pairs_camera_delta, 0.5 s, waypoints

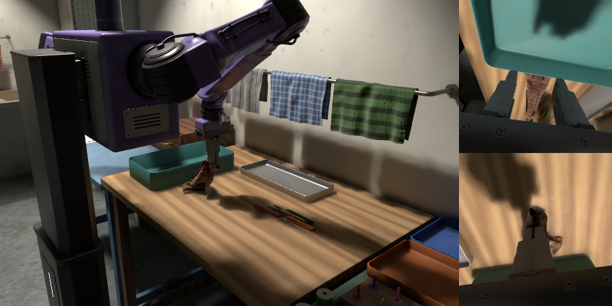R -50 13 1210, 0 95 32, -79 20 -58, 2. L -224 -75 1381, 27 96 -2, 79 -21 58, 49. Base. Camera 536, -1 -95 -32

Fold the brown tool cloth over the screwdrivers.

R: position x=+24 y=+50 z=-16 rotation rx=+0.0 ry=+0.1 rz=+0.0 grip=+1 | L: position x=+0 y=+0 z=+0 | base forward=+0 left=+0 turn_left=+0.0
